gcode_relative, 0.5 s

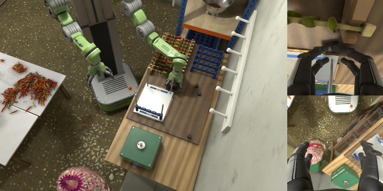R 441 -127 255, 0 0 -100, 0 100 0, 126, tips 18 -74 147, 18 74 147, -18 74 147, -18 -74 147. L 572 323 39, 20 -16 -97, 62 78 0, 33, tips 18 24 146, 18 -25 146, -18 -24 147, -18 24 146. Base. Camera 1180 -143 1373, -42 17 -89, 38 92 -1

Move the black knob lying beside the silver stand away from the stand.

T2 G91 G1 X0.0 Y0.4 Z-4.9 A-0.1 B0.1 C0.0 S21.3
T2 M100 (thumb) 0.0 -7.2 -0.2
T2 M100 (index) 0.0 6.8 -0.2
T2 M100 (middle) 0.0 7.3 -0.3
T2 M100 (ring) 0.0 -7.6 0.1
